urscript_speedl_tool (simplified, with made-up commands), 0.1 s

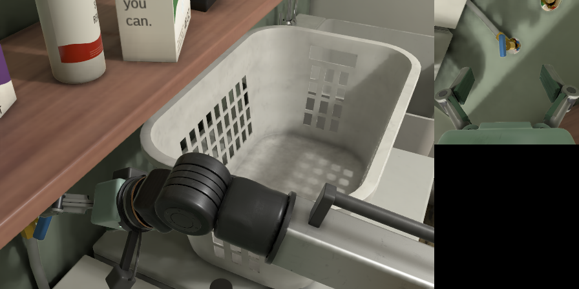R -201 486 486, -75 53 39, -65 -66 -37, 96. Base. Camera 730, -1 60 80, 100 1 0

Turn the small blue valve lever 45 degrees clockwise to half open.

speedl(in_tool([0.000, 0.000, 0.000, 0.00, 0.00, 0.00]), a=5)
rq_move(0)
set_base([0.000, 0.000, 0.00])
